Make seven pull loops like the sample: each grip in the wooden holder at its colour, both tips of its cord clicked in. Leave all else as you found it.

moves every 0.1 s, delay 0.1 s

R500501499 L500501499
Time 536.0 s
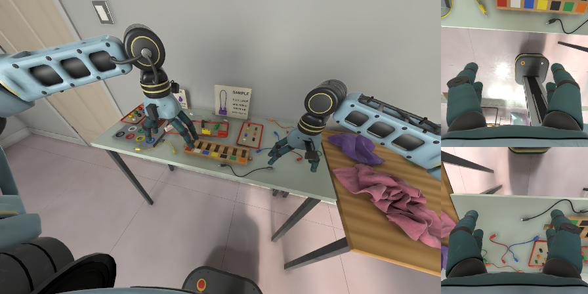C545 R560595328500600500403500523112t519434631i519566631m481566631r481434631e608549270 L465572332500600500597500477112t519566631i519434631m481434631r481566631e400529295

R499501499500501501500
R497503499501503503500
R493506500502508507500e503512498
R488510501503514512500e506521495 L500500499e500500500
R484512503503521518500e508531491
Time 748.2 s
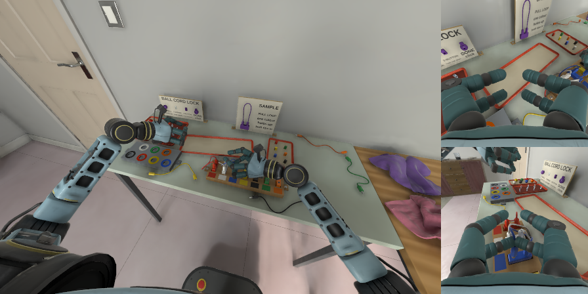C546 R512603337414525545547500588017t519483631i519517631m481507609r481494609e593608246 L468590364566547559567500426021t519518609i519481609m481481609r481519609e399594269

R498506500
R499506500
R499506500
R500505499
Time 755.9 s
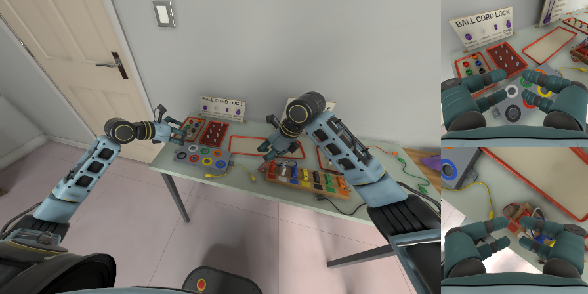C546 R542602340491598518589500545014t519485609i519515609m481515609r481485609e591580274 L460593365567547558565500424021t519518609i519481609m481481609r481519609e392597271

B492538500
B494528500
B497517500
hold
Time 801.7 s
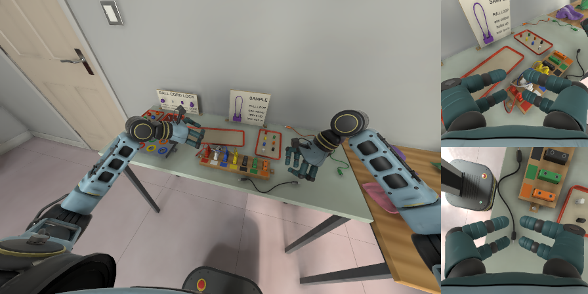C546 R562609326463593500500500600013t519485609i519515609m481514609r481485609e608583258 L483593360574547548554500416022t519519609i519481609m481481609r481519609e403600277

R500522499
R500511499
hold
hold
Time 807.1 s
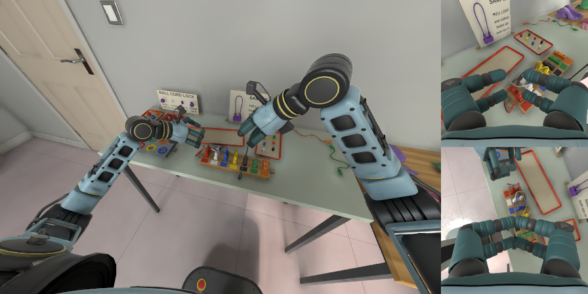C546 R519567331456580540555489583000t519497609i519506610m481506608r481495609e590574277 L483592360574547548554500416022t519519609i519481609m481481609r481519609e403600277

R504466506503509507500 L526504486502511491500
R506469509503509507500 L535506481503514488500
R507473513504509507500 L540506479505516485500
R509477515504509507500 L542507477506516484500
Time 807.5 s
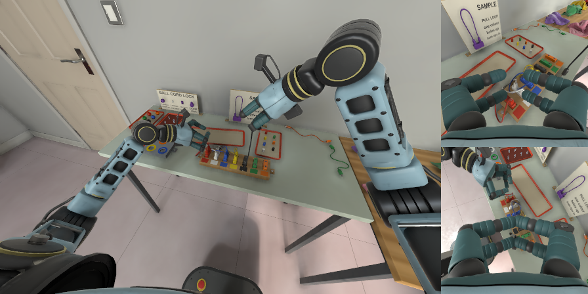C546 R520555334455576546564491577000t519497609i519506610m481506608r481495609e589569279 L490593356582540541545498411022t519519609i519481609m481481609r481519609e406603276

R510481517504509508500 L542507477506516483500
R510485518504509508500 L542506477507515483500
R510489519504509508500 L543506479507513483500
R510492518504509508500 L544506482507511484500
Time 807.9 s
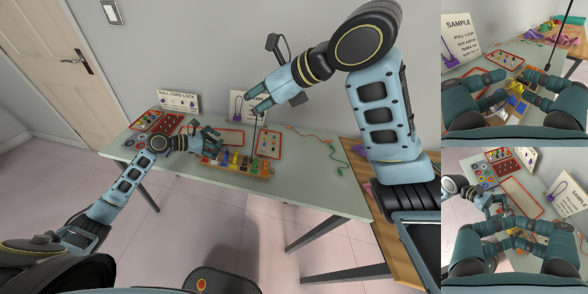C546 R523548339453570554572494570000t519497609i519506610m481506608r481495608e589567280 L504595349594521527528497404022t519519609i519481609m481481609r481519609e414609273

R509496515504509508500 L542505488505508488500
R508498513503508508500 L538503494503505492500
R506499509502506506500 L534501499
R504499507 L529501502
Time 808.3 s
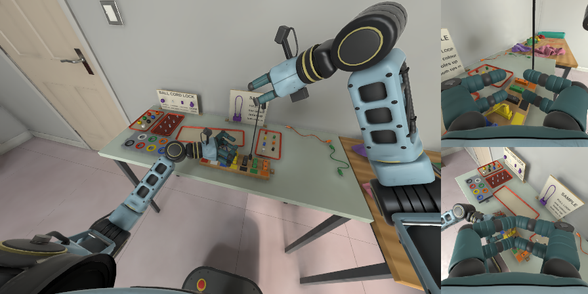C546 R526546345453564561579498562000t519497609i519506610m481506608r481495608e590568279 L518596344598505518518500402022t519519609i519481609m481481609r481519609e425615272

L524500502
L518501502500500500500
L511500501
hold
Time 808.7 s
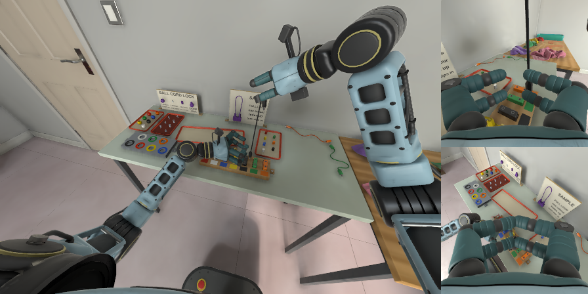C546 R527545347453562563580500560000t519497609i519506610m481506608r481495608e590569279 L527596345599503517517500401022t519519609i519481609m481481609r481519609e431615275

hold
hold
hold
hold
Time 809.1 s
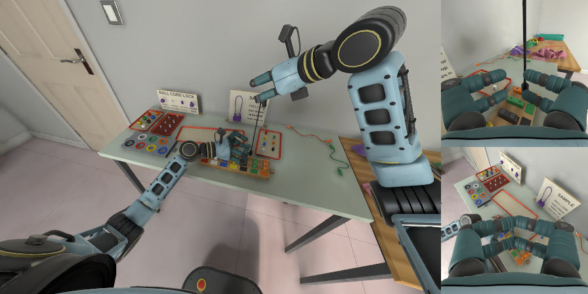C546 R527545347453562563580500560000t519497609i519506610m481506608r481495608e590569279 L528596345599504517517500401022t519519609i519481609m481481609r481519609e432615276

hold
hold
hold
hold
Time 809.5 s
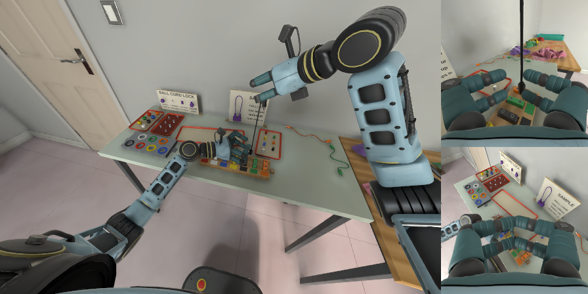C546 R527545347453562563580500560000t519497609i519506610m481506608r481495608e590569279 L528596345599504517517500401022t519519609i519481609m481481609r481519609e432615276

hold
hold
hold
hold
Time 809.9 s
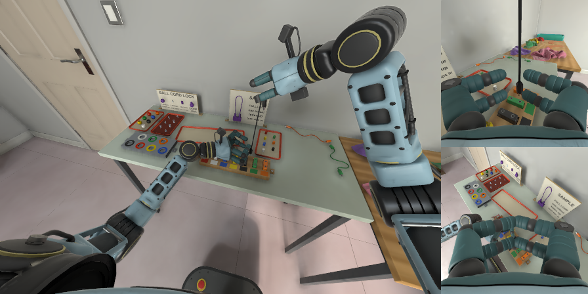C546 R527545347453562563580500560000t519497609i519506610m481506608r481495608e590569279 L528596345599504517517500401022t519519609i519481609m481481609r481519609e432615276

hold
hold
hold
hold
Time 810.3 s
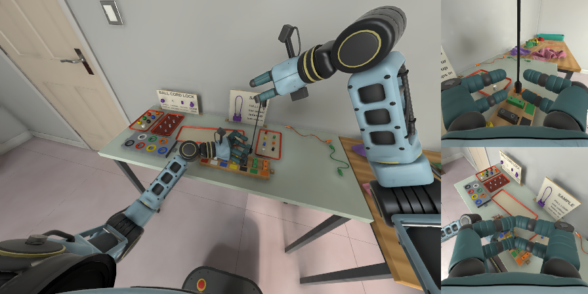C546 R527545347453562563580500560000t519497609i519506610m481506608r481495608e590569279 L528596345599504517517500401022t519519609i519481609m481481609r481519609e432615276

L501496497
L502492496
L504489495
L505488495
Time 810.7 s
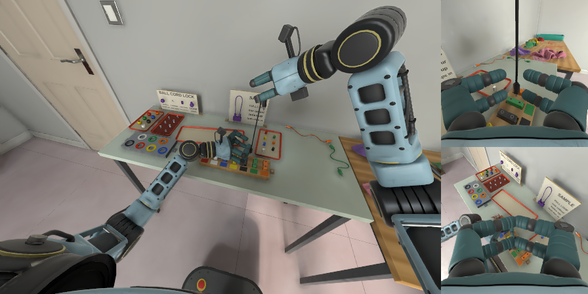C546 R527545347453562563580500560000t519497609i519506610m481506608r481495608e590569279 L529595344599504517517500401022t519519609i519481609m481481609r481519609e432615276

L508491496
L511495498
L511499500
L509500501
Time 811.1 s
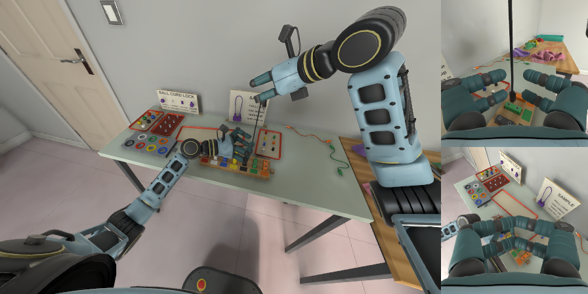C546 R527545347453562563580500560000t519497609i519506610m481506608r481495608e590569279 L531592343599504517517500401022t519519609i519481609m481481609r481519609e432614277

L505500500
hold
hold
hold
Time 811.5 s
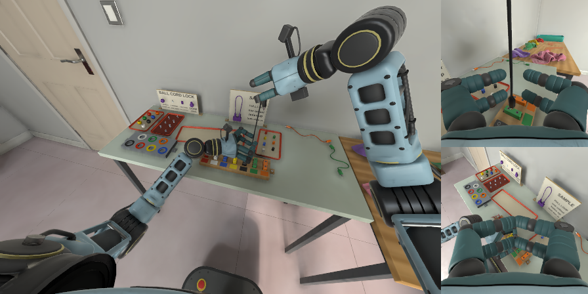C546 R527545347453562563580500560000t519497609i519506610m481506608r481495609e590569279 L533592344599504517517500401022t519519609i519481609m481481609r481519609e434614278

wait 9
L500500501
L500500503
L500500504
L501501503
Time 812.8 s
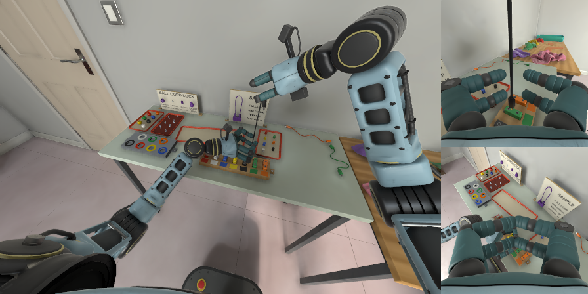C546 R527545347453562563580500560000t519497609i519506610m481506608r481495609e590569279 L533592344599504517517500401022t519519609i519481609m481481609r481519609e434614278

hold
hold
hold
hold
hold
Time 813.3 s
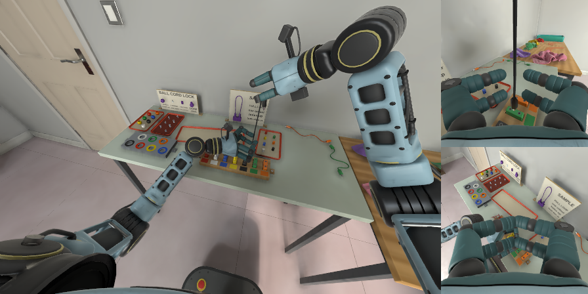C546 R527545347453562563580500560000t519497609i519506610m481506608r481495609e590569279 L534592345599504517517500401022t519519609i519481609m481481609r481519609e435614279

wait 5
Lt500495500i500505500m500505500r500495500
hold
Lt500495500i500505500m500505500r500495500
Lt500495500i500505500m500505500r500495500
Lt500495500i500505500m500505500r500495500
